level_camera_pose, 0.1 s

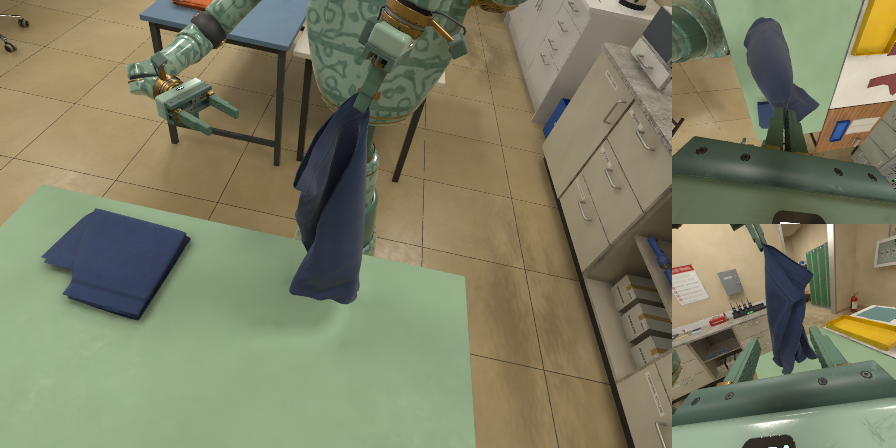R -166 511 717, 84 1 -55, -55 1 -84, 68. L 93 345 577, -26 96 -11, -39 -21 -90, 4. Base. Camera 1756, 10 74 67, 99 -14 0
R459628429584501445445501416068 L523586394474596489461479410004 B500500500

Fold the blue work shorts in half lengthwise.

L523586394474596489461479410000
